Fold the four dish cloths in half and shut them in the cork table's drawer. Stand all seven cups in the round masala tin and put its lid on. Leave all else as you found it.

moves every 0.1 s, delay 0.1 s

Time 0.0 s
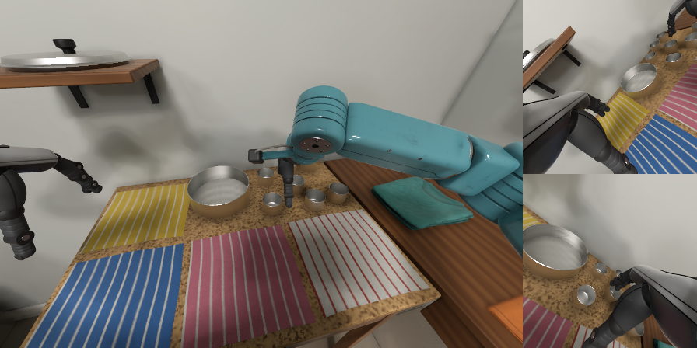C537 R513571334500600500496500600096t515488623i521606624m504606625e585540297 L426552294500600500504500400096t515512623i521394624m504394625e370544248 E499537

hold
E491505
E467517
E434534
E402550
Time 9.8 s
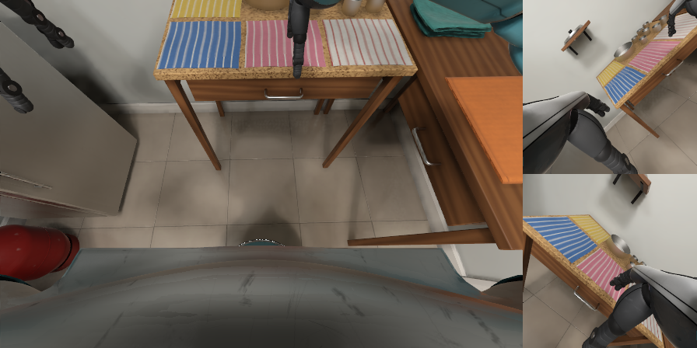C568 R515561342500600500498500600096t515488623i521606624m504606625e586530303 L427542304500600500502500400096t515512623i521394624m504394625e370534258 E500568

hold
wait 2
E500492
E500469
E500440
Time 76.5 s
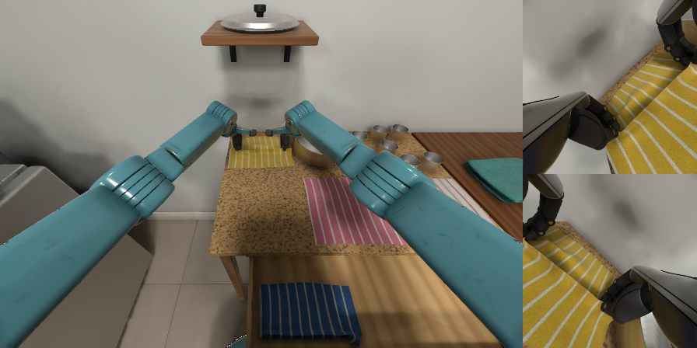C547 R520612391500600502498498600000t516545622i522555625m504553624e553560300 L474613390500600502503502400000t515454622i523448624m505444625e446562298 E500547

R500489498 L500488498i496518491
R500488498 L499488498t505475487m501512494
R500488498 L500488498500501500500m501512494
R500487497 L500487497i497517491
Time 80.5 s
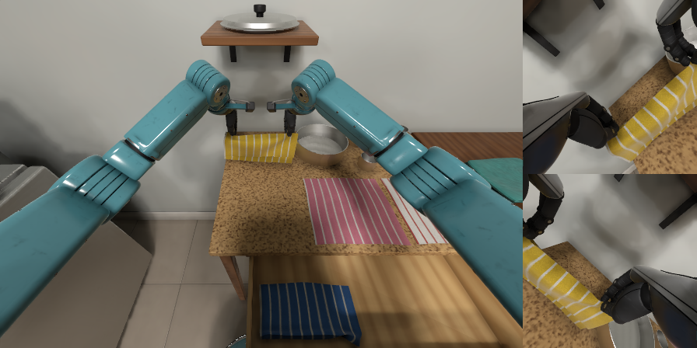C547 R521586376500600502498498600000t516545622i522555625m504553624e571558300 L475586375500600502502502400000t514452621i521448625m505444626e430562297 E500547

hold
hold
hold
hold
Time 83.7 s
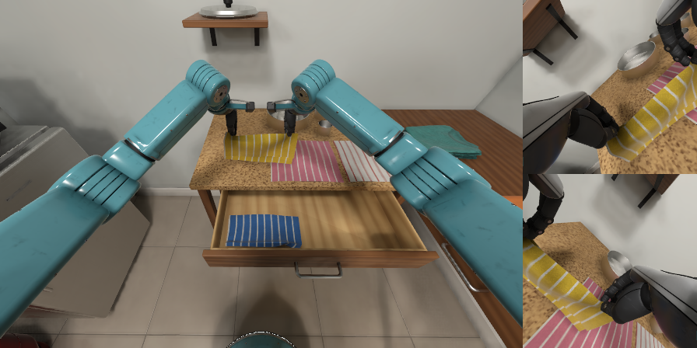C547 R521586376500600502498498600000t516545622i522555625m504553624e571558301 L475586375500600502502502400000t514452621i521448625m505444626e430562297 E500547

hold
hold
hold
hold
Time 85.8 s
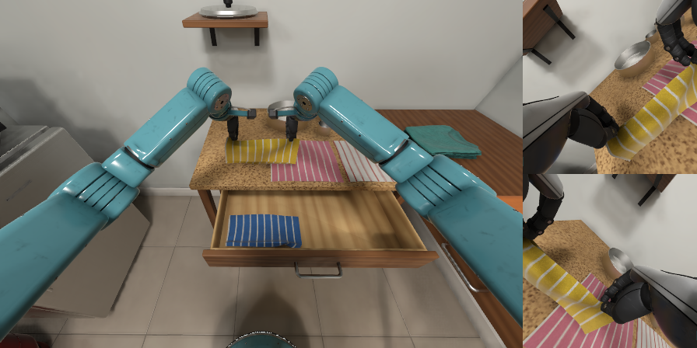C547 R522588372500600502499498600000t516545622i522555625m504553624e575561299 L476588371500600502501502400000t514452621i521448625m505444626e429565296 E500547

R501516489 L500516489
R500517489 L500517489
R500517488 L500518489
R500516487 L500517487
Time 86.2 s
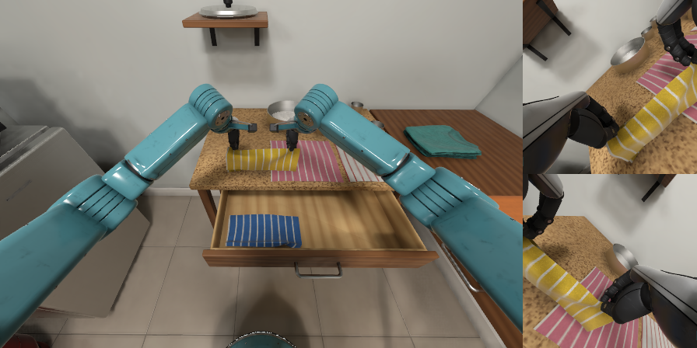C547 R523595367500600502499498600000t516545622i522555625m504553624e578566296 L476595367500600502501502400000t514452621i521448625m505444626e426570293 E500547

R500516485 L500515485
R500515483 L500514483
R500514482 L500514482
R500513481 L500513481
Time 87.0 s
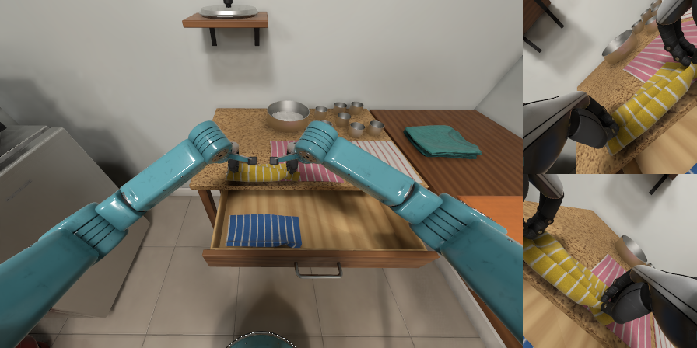C547 R523607353500600502499498600000t516545622i522555625m504553624e585576290 L477607352500600502501502400000t514452621i521448625m505444626e420581285 E500547

R500511480 L500511480
R500511481 L500510480
R500512482 L500511481
R500511482 L500511483
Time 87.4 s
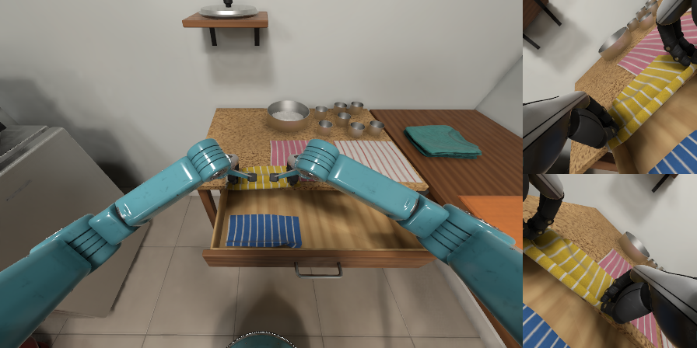C547 R523612343500600502499498600000t516545622i522555625m504553624e588580285 L477612343500600502501502400000t514452621i521448625m505444626e416586280 E500547

R500512484 L499513484
R500513485 L499513485
R500513487 L500513487
R500514487 L500514488
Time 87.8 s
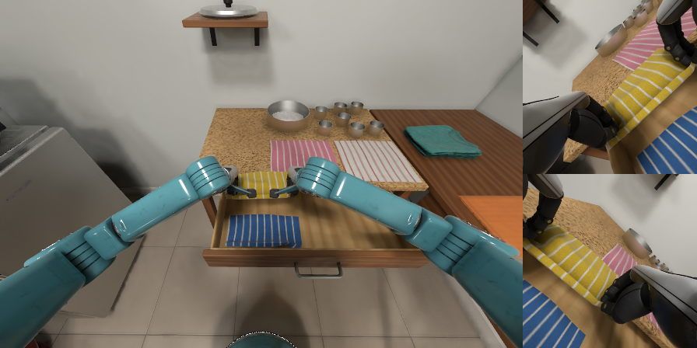C547 R523616337500600502499498600000t516545622i522555625m504553624e590583282 L477617337500600502501502400000t514452621i521448625m505444626e415588277 E500547

R500514488 L500514488
R500514488 L500514488
R500513488 L500513488
R500513488e503504494 L500513488
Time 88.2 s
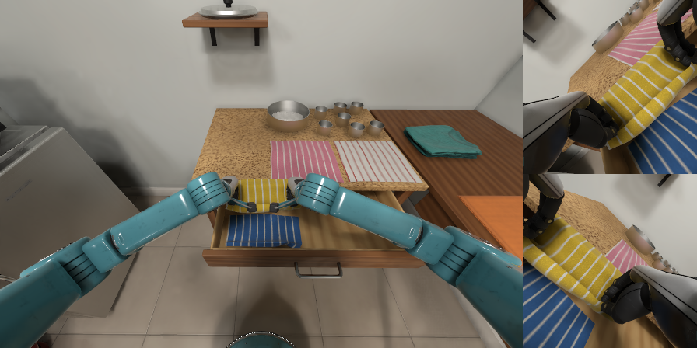C547 R523622332500600502499498600000t516545622i522555625m504553624e591586279 L477622332500600502501502400000t514452621i521448625m505444626e413592273 E500547

R500512489e503503494 L500512488
R500512488e503504493 L500512488
R500511488 L500511489
R500510489 L499511489
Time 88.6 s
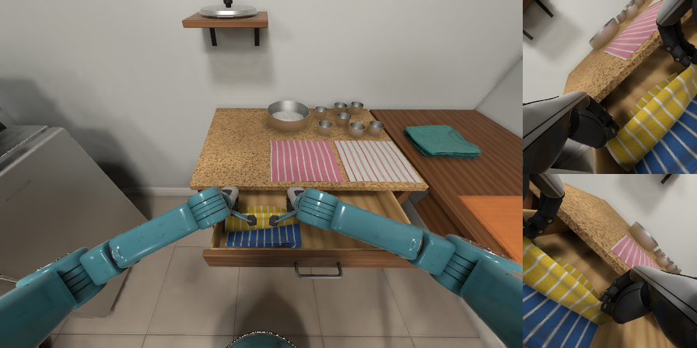C547 R523628327500600502499498600000t516545622i522555625m504553624e592588276 L477628327500600502501502400000t514452621i521448625m505444626e412594269 E500547

R500510489 L499510489
R500509489 L500509488
R500508489 L500508489e496502495
R500507488 L500508488
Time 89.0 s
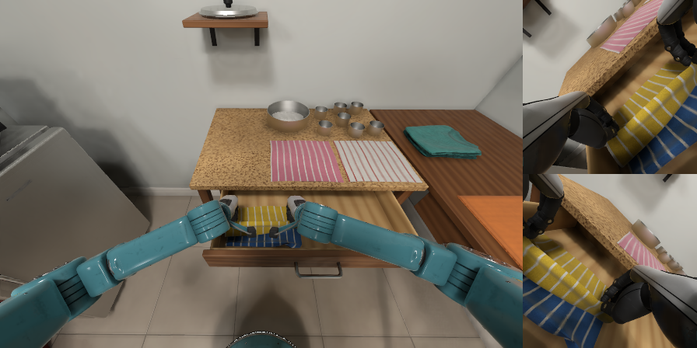C547 R523632322500600502499498600000t516545622i522555625m504553624e593590273 L477632322500600502501502400000t514452621i521448625m505444626e411596265 E500547

R500507487 L500506488
R500506487 L500505487
R500505488 L499505487
R500505488 L499505488
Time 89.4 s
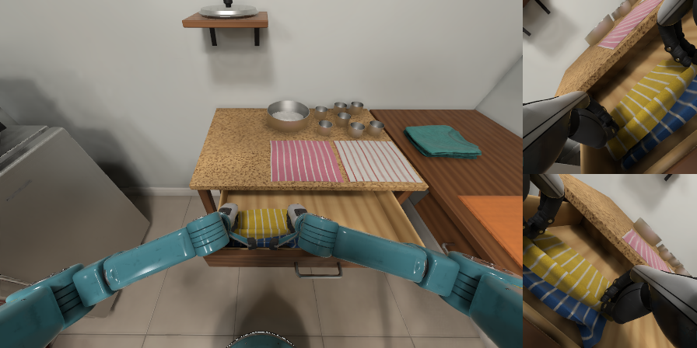C547 R523635317500600502499498600000t516545622i522555625m504553624e594592270 L477635317500600502501502400000t514452621i521448625m505444626e410597262 E500547

R500505487 L500505488
R500505488 L500505488
L500503493
R500501498
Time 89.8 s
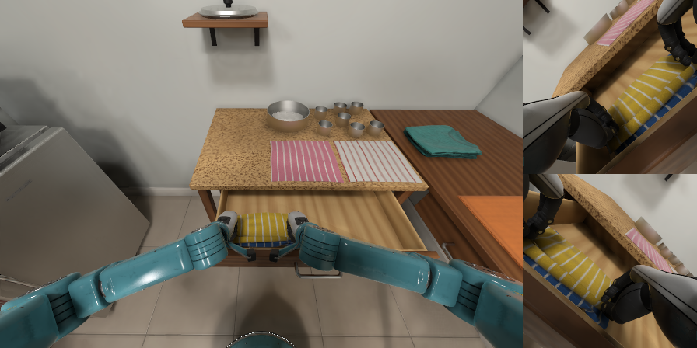C547 R523637312500600502499498600000t516545622i522555625m504553624e595594267 L477637311500600502501502400000t514452621i521448625m505444626e409599259 E500547

L500501500
hold
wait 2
Rt502515493i498487494m500497498 Lt503487494i499512494m500507496
Rt500497500i498500499m500507500 Lt502506501i500497499m499497498
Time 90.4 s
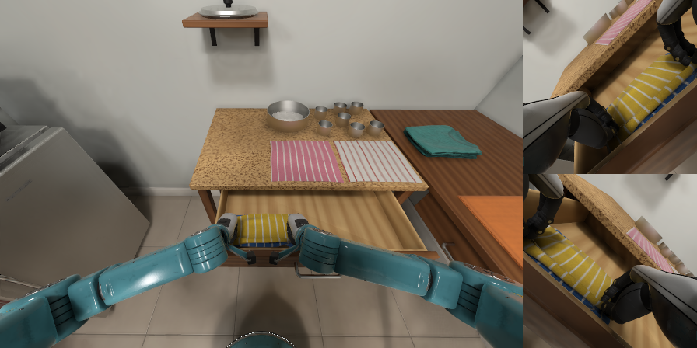C547 R523637311500600502499498600000t516545622i522555625m504553624e595594267 L477637311500600502501502400000t514452621i521448625m505444626e409599259 E500547

Rt499484502i499510500m500513501 Lt501520503i500487501m499490499
Rt499481503i499511501m500513502 Lt501523504i500485501m500489500
Rt500489502i500505501m500503501 L501499500t501511503i500496501m500498501
R500495501t500493501i500504501m500503501 L501494500t500506501i500497500m500498500
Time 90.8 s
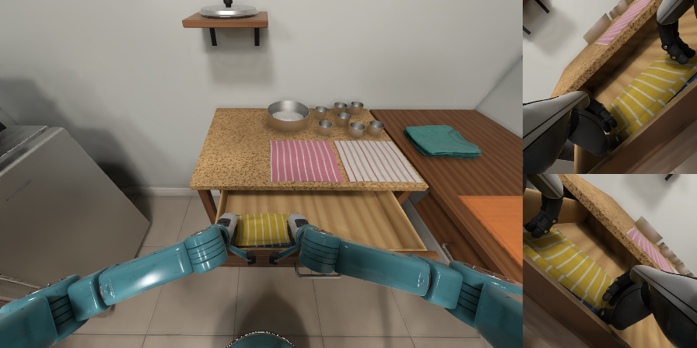C547 R523637311500600502499498600019t515531624i521565625m504565625e595594267 L477637311500600502501502400020t515470624i521435625m504435625e409599259 E500547

R500489501m500501500e500495506 L500488501i500499500m500499500
R499485502t500497500i500503500m500504500 L500486501t500504500i500495500m500495500
R500486501t500499500m500501500 L500486501t500501500i500498500m500499500
R500486502t500498500i500502500m500502500 L500486502t500503500i500497500m500498500
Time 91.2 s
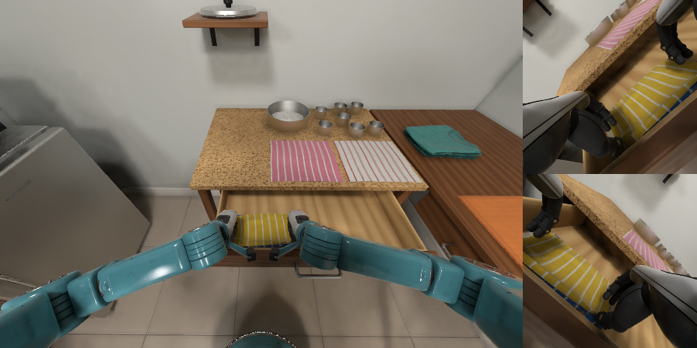C547 R523633312500600502499498600025t515527624i521567626m504567625e595593269 L477633311500600502501502400025t515473625i521434626m504433625e409598260 E500547

R500485502t500498500i500502500m500502500 L500485503
R502482505t500496500i500503500m500503500 L501482505t500504500i500496500m500496500e503494512
R505478509t500498500m500502500 L502478509t500502500i500499500m500498500
R506477511t500496500i500504500m500504500 L502477511t500504500i500496500m500495500
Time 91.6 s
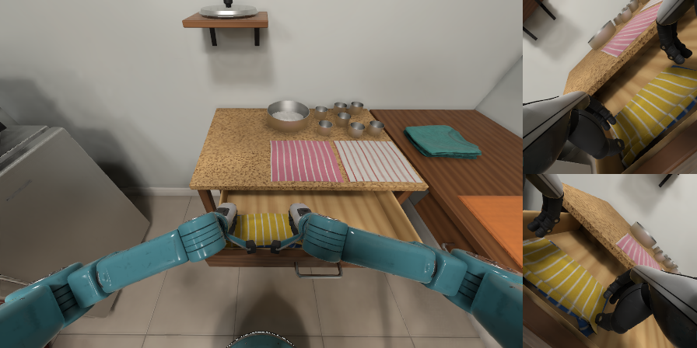C547 R524625313500600502499498600030t515524624i521569626m504570625e595591271 L477625313500600502501502400030t515476625i521430625m504431625e410597263 E500547

R506477511t500498500i500502500m500502500 L502477511t500502500i500499500m500498500
R505476511t500495500i500504500m500505500e502487511 L501476511t500505500i500495500m500495500
R506477511t500498500i500502500m500502500 L502477511t500502500i500498500m500499500
R506480512t500495500i500505500m500505500 L503480512t500505500i500495500m500495500
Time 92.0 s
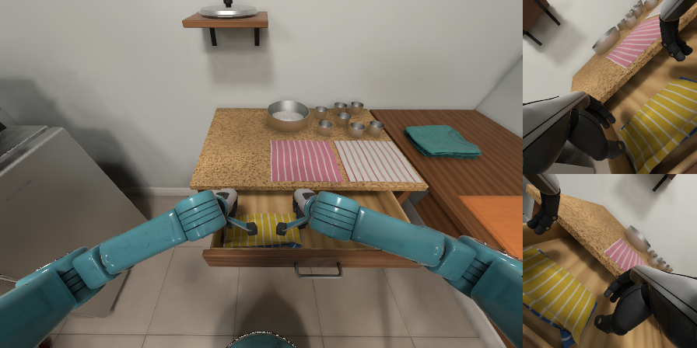C547 R526615318500600502499498600037t515521624i521573626m504574625e596587275 L478615318500600502501502400037t515479625i521427626m504427625e412594269 E500547

R506483513t500498500i500502500m500501500 L505483513t500502500i500499500m500499500
R506484514t500495500i500505500m500505500 L506484514t500506500i500495500m500495500
R506485514t501498500i500501500m500501500 L506484514t500502500i500499500m500499500
R506485514t501495500i500505500m500505500 L506484514t500505500i500494500m500495500
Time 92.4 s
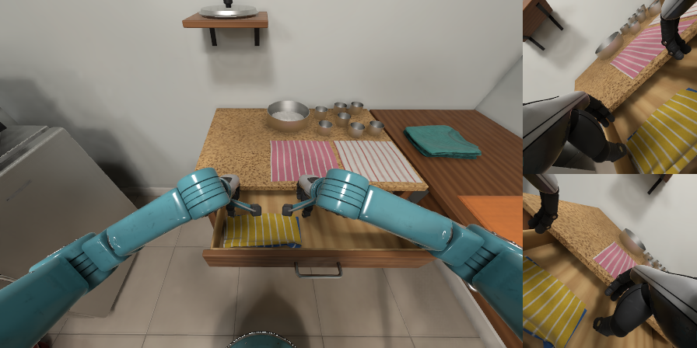C547 R529608324500600502499498600045t515517624i521577626m504577626e597582278 L480608323500600502501502400045t515483625i521423626m504423625e416591275 E500547

R506485513 L506486512i500496500m500496500
R504490508 L504491508
Rt500498500
hold
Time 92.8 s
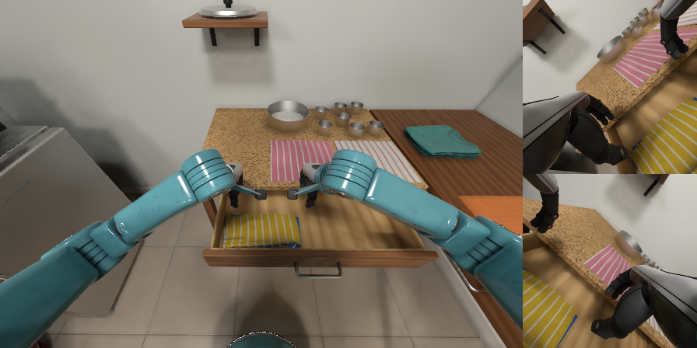C547 R531603328500600501499499600053t515513624i522581626m504581626e597579281 L482603327500600502501502400053t515487625i521419626m504419625e420588279 E500547

hold
R497510497502500500500 L498510497502500500500
R493520494504500500500t500501500i500499500m500499500 L496519494504500500500m500501500
R492524493505500500500 L495524493504500500500e486509486
R492523493505500500500 L495524494505500500500i500501500e486507486
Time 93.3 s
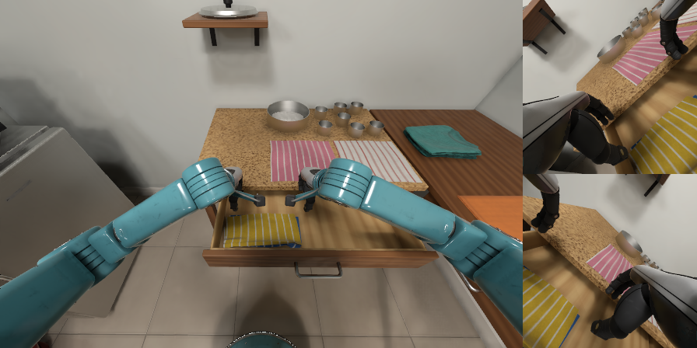C547 R529607327500600504499496600054t515512624i522581626m504581626e597581279 L481607326500600504501504400053t515487625i521419626m504419625e418590277 E500547

R493523494505500500500 L496523494505500500500
R493523495504500500500 L496522495504500500500
R494522497e498508494 L496522497503500500500
R495521500501500500500e497505497 L497521499
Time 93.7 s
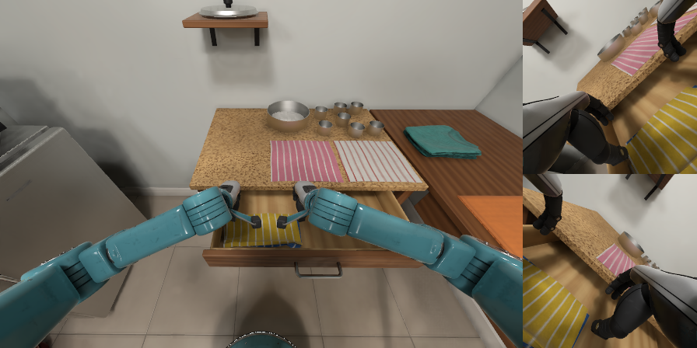C547 R526617325500599511499489599052t515513624i521580626m504580626e596587275 L479617324500599511501511401053t515487625i521420626m504420625e413593271 E500547

R495520501 L497520501
R495519502 L498519502
R495519502 L498519502
R496519502 L498519502
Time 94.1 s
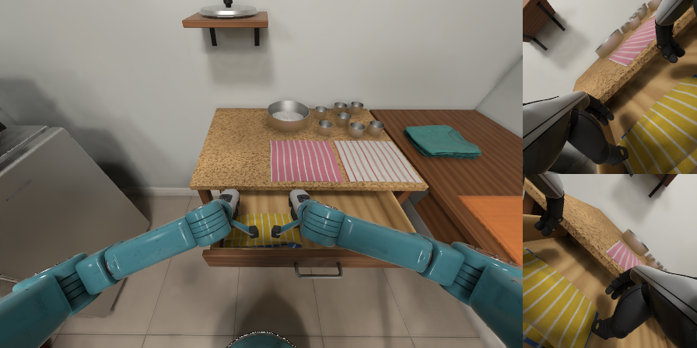C547 R524626325500599512499488599052t515513624i521580626m504580626e595589273 L478626324500599512501512401053t515487625i521420626m504420625e411595267 E500547

R496518502 L498518502
R497517502 L498517502
R497516501 L498516502
R498514501 L499514501
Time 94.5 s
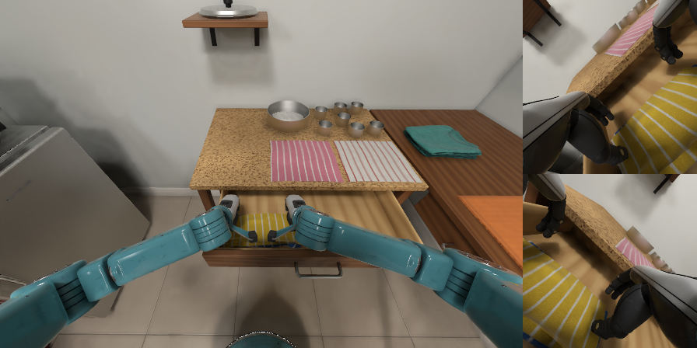C547 R522633326500599512499488599052t515513624i521580626m504580626e592592272 L477633325500599512501512401053t515487625i521420626m504420625e411597264 E500547

R499511501 L500512501e499500500
R500510501 L500510501e500499501
R501508501 L500508501
R500506500 L500506500
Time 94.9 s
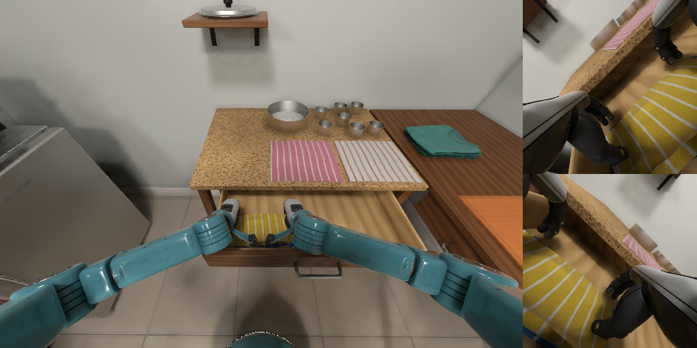C547 R522639326500599512499488599052t515513624i521580626m504580626e591594270 L477639326500599512501512401053t515487625i521420626m504420625e411597263 E500547

R500505500 L500505500
R500504500 L500504500
hold
R500501500 L500501500t501499500
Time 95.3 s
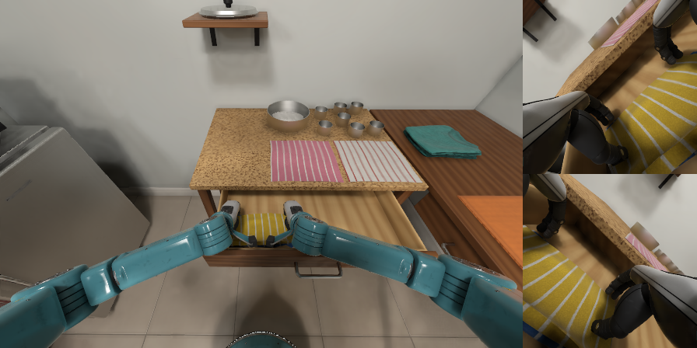C547 R522641326500599512499488599052t515513624i521580626m504580626e591594270 L477641326500599512501512401053t515487625i521420626m504420625e411598263 E500547

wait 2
R500501499 L500501499
R500502498 L500502498
R500502497e502499501 L500502497
R500501496 L500502496
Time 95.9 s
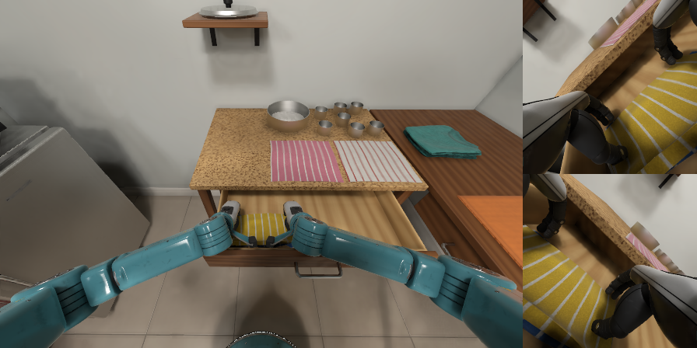C547 R522641326500599512499488599051t515514624i521580626m504580626e591594270 L477641325500599512501512401051t515486624i521420626m504420625e411598263 E500547

R500501495 L500502495
R500501494t500497501 L500501494t501503500
R500501495 L500501494
R500501495 L499502495t501504500
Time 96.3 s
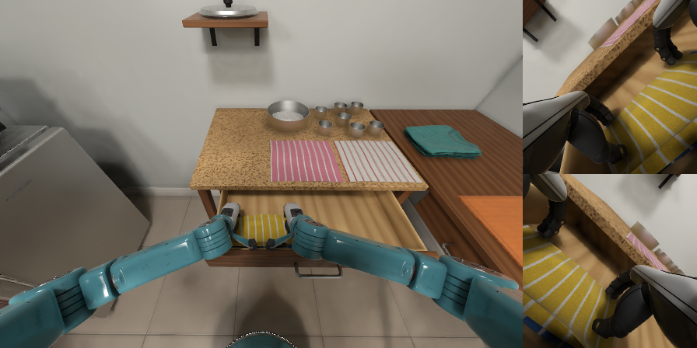C547 R522641324500599512499488599050t515515624i521580626m504580626e592594269 L477641324500599512501512401050t515484624i521420626m504420625e410598262 E500547

R500502495t500496500 L499502495
R500502494 L500501494
R500502494 L500501494t500504500
R500502494 L500502495
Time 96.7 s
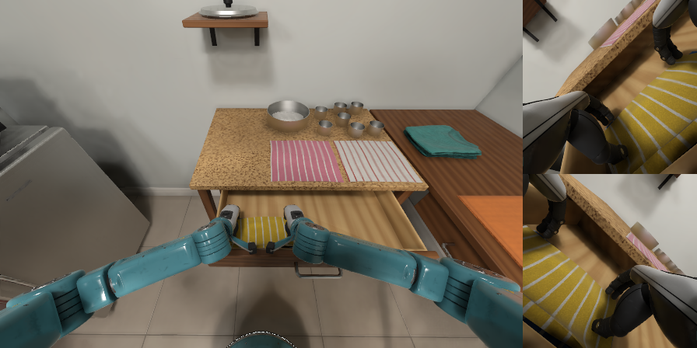C547 R522641322500599512499488599051t515514625i521580626m504580626e592594269 L477641321500599512501512401051t516486624i521420626m504420625e410599261 E500547

R500502495 L500502495
R500502495t500496500 L500501495
hold
hold
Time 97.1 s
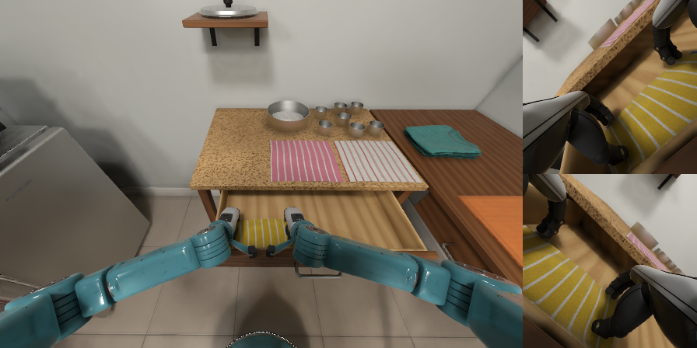C547 R522641320500599512499488599051t515514625i521580626m504580626e593595268 L477641319500599512501512401052t515487624i521420626m504420625e410599260 E500547

R500501499 Lt500503501
hold
hold
R500502502501500500500 L500502502
R500501505 L500502504501500500500t500503500
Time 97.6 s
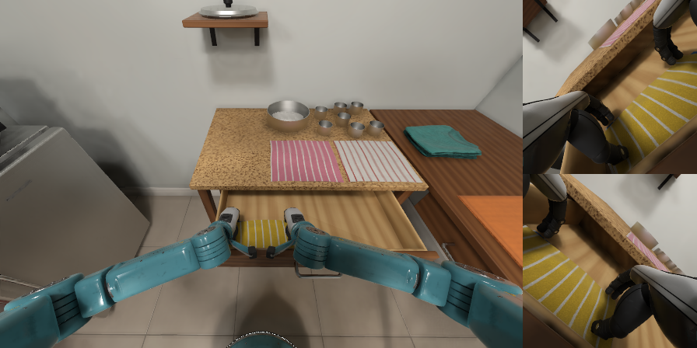C547 R522641320500599512499488599053t515513624i521580626m504580626e593595267 L477641319500599512501512401053t515487625i521420626m504420625e409599259 E500547

R500501506502500500500 L499501506
R500501507t500500499 L499501507502500500500t500501500
R500501507502500500500t500502500 L500502507t500499500
R500501508502500500500t501504500 L500501507502500500500t500497500
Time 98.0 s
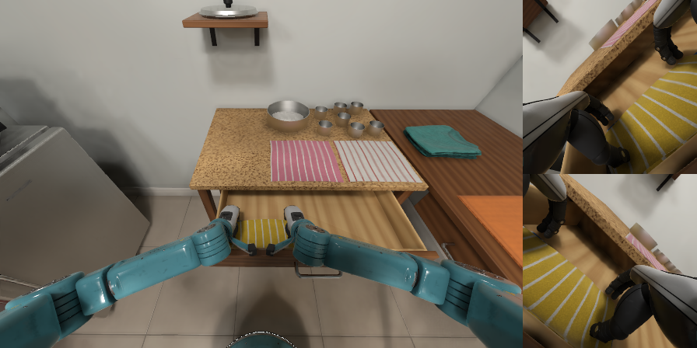C547 R522641322500599513499487599056t515509624i521580626m504580626e593595268 L477641322500599513501513401057t515491625i521420626m504420625e410599260 E500547

R500501507503500500500t501504500 L500501508503500500500t501496500
R500501507t501505500 L500502508t501495500
R500501507502500500500t500505500 L500502507502500500500t501495500
R500501508502500500500 L499501507502500500500
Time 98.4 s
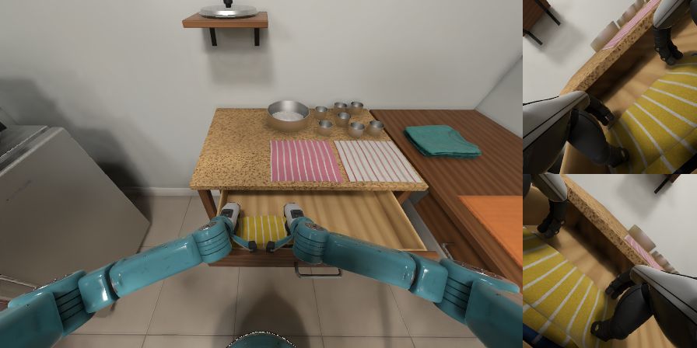C547 R522641325500599516499484599053t515512624i521580626m504580626e592595269 L477641325500599516501516401054t515489625i521420626m504420625e410599261 E500547

R500501507502500500500 L499501507502500500500t501495500
R500501507502500500500t500503500 L499501507503500500500
R501501507502500500500 L500501507t500497499
R501501508502500500500t501502500 L500502507502500500500
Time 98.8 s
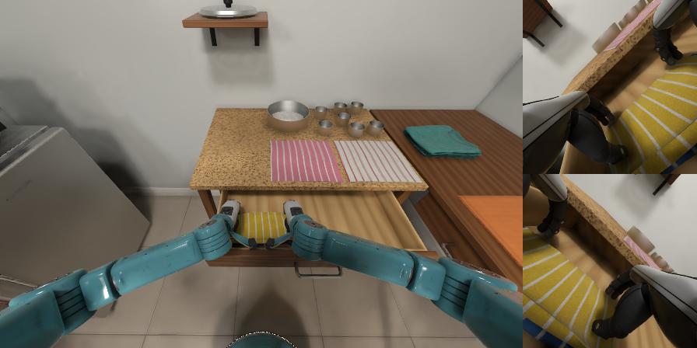C547 R522640328500598518499482598051t515514624i521580626m504580626e592595269 L477640327500598518501518402051t515485625i521420626m504420625e411599261 E500547

R501501508502500500500e499497503 L500501508502500500500
R500501507503500500500e499497503 L500500507t500501500
R500501507t501500501 L500501507502500500500
R500500506502500500500 L500500506502500500500
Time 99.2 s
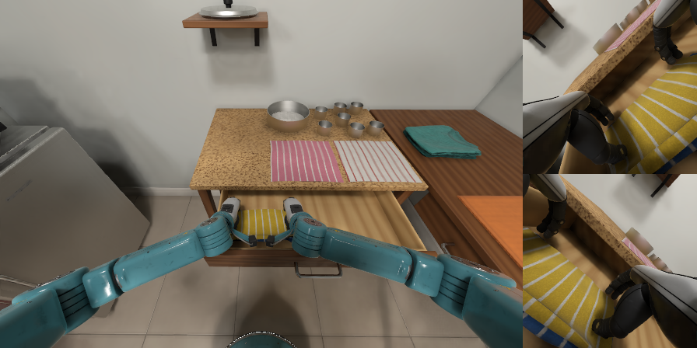C547 R522640331500598521499479598051t515515624i521580626m504580626e591594270 L477641330500598521501521402051t515485624i521420626m504420625e411598262 E500547

R500498504 L500497503t500501501
R500495501 L500494501
R500492498 L500492499e498497504
R500491497t499501500i500498500m500498500 L500491497t500498500i500502500m500502500
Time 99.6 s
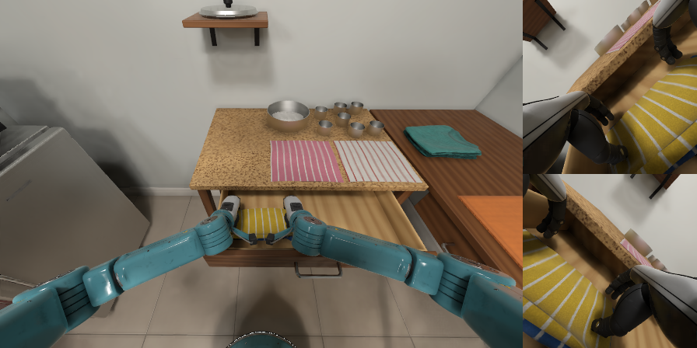C547 R522639331500598522499478598051t516515625i521580626m504580626e591594270 L477639331500598521501521402052t515486625i521420626m504420625e411598262 E500547

R500490494497500500500t500504499i500497499 L500490494497500500500t500496500i500503500
R500488491494500500500t499502500m500498500 L500489490494500500500t500498500i500502500m500502500
R500488489493500500500t500504499i500497499m500498499 L500488489493500500500t500496500i500503500m500502500
R500488489493500500500t500511498i499493499m500495499 L500488489493500501500t501488498i500508499m500505499
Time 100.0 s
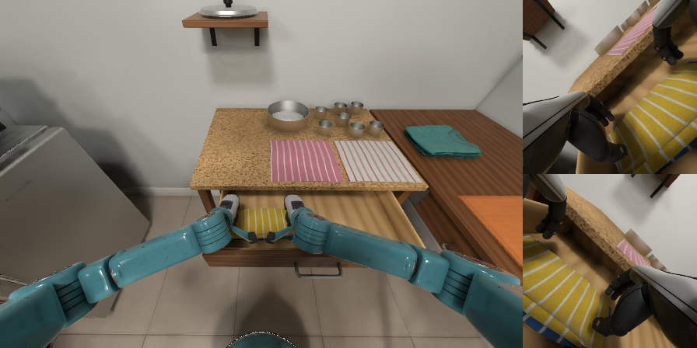C547 R522634327500599515499485599045t515517625i521577625m504578625e592592271 L477634327500599515501515401046t515483625i521422626m504422625e410597264 E500547

R500488489493500500500t500503500i500496501m500496500 L500488489493500501500t500497500i500504500m500504500
R500488489493500500500t500507499i500496500m500497500 L500488489493500500500t500492499i500506499m500504499
R499489489493500500500t500498501i500501501 L500488489493500500500t500502500i500501500m500501500
R499489490494500500500t500502500i500498500m500499500 L500489489494500500500t500498500i500502500m500501500
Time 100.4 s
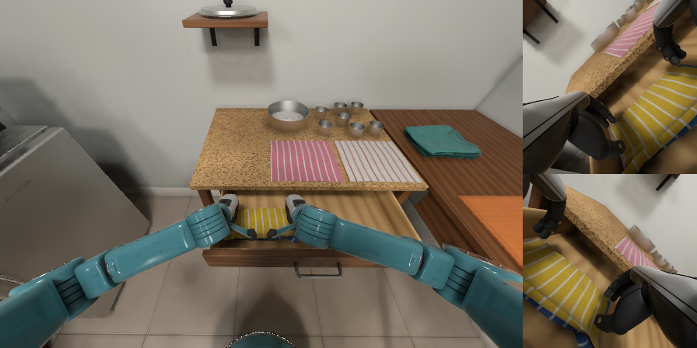C547 R522629323500600506499494600034t515524624i521572625m504574625e592591273 L477629322500600506501506400034t515476624i521429625m504426625e410596265 E500547

R500493494496500500500t501510498i500492499m500496499 L500494493496500500500t501491498i500507499m500504499
R500498498t500501500i500499500m500500501 L500498498t500501500i500500501m500500501
R500500500t499496500m500498500 Lm500501501
Li500496501m500500501
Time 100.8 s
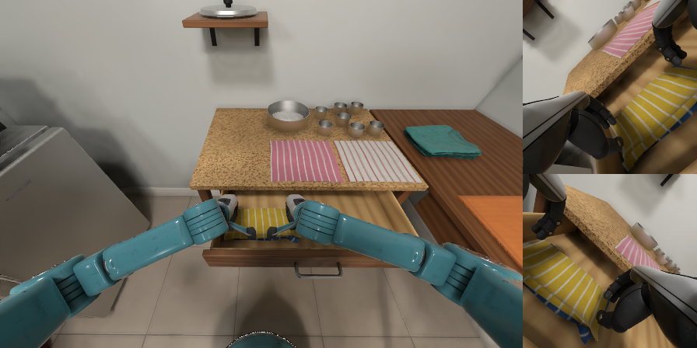C547 R522627320500600502499498600027t516528623i521569625m504573625e592590274 L477627320500600502501502400028t516473623i521431625m504428625e411595266 E500547

Rm500499500
R500500500
R500503498 L500502498t500501501
R499507495 L499507493
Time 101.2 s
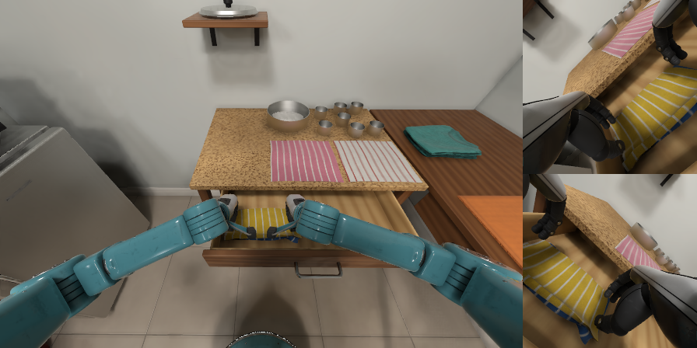C547 R522627320500600502499498600035t515522624i521572625m504572625e592591274 L477627320500600502501502400034t515477624i521429626m504428626e411595266 E500547

R498511492 L497511489
R498512490e501503496 L497512488
R498513490 L497512489
R499512492 L498512489e494501493
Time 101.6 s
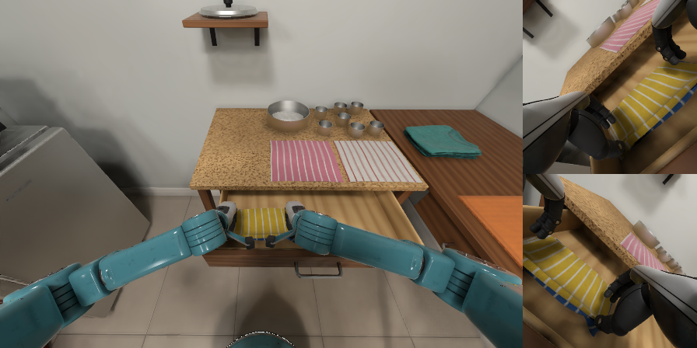C547 R521631317500600502499498600035t515522624i521572625m504572625e592592272 L476631315500600502501502400035t515478625i521429626m504428626e409597263 E500547

R499511493 L498511491
R499509496 L499509496
R500508499 L500508499
R500507501 L500507500
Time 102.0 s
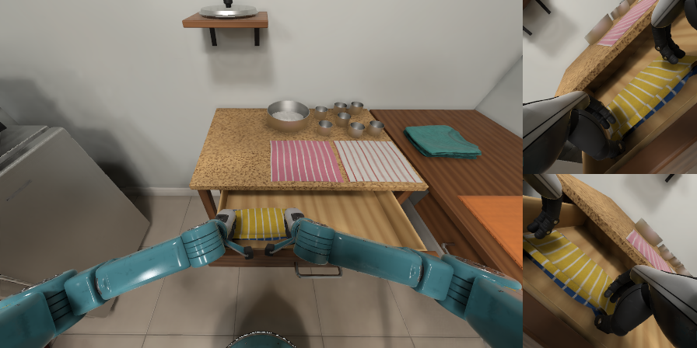C547 R521636315500600502499498600035t515522624i521572625m504572625e592594270 L475636313500600502501502400035t515478625i521429626m504428626e408597260 E500547

R500507500 L500507500
R500507499 L500507500
R500505500 L500505500
R500503500 L500503500
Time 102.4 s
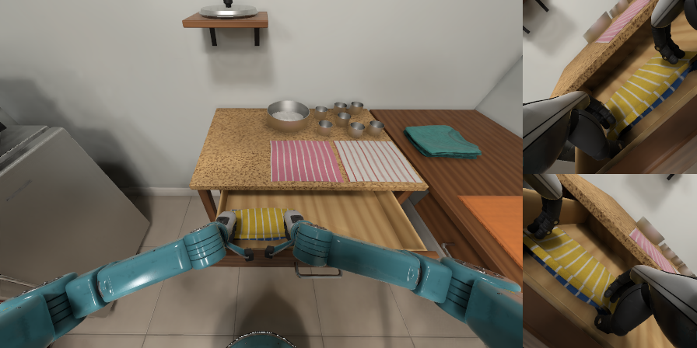C547 R521639315500600502499498600035t515522624i521572625m504572625e592594269 L476639312500600502501502400035t515478625i521429626m504428626e408598259 E500547

hold
R500500500
Lt500497499i500503499m500501499
Rt501506499i500496499m500498499 Lt500493499i500505499m500503499
Rt500501501i500498500m500498500 Lt500498500i500502500m500501500
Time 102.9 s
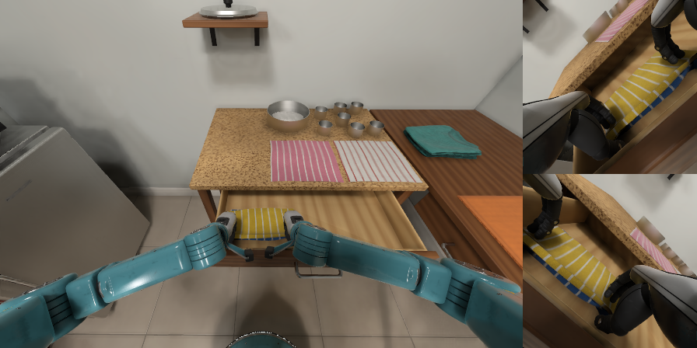C547 R521639315500600502499498600035t515522624i521572625m504572625e592595268 L475639312500600502501502400032t515477624i521430625m504429625e408598259 E500547

Rt501504500i500497500m500498500 Lt500495499i500503500m500502500
Rt501512497i500492498m500496499 Lt500502500i500499500
Rt500502500i500499500m500499500 Li500499500m500501500
Rt500507498i500496499m500497499 Lt500502500i500499500m500499500
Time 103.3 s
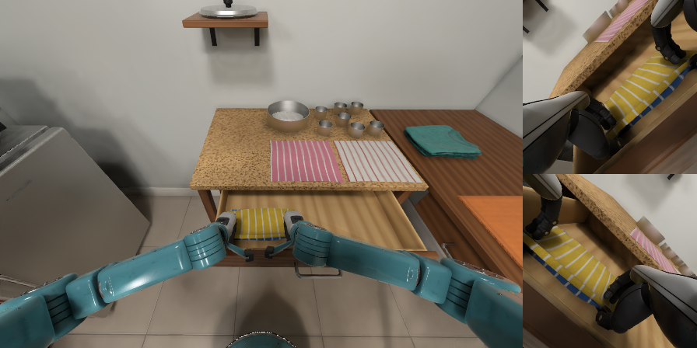C547 R521639315500600502499498600021t516530623i521565624m504568624e592594268 L475639312500600502501502400027t515473624i521433625m504431625e408598259 E500547

Rt499495502i500503502m500501501 Lt500495500i500504500m500501500
Rt500505499i500496499m500498499 Lt500499500i500501500m500502500
Rt500496502i500501501m500499501 Lt500496500i500503500
Rt500503500i500497500m500498500 Lt501488497i500508498m500505499
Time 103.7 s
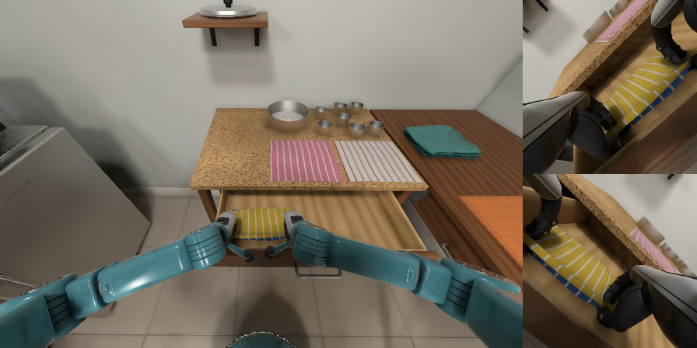C547 R521639315500600502499498600020t515531623i521564625m504567624e592594268 L475639312500600502501502400024t515472624i521434625m504432625e408598259 E500547

Rt500496501i500503501m500500501 Lt500499500i500501500m501500500
Rt500499500i500501500 Lt500494499i500504499m500503500
Rt500503500i500498500m500499500 Lt501489497i500507498m500505499
Rt500501500i500498500m500498500 Lt502478492i499515495m500509497
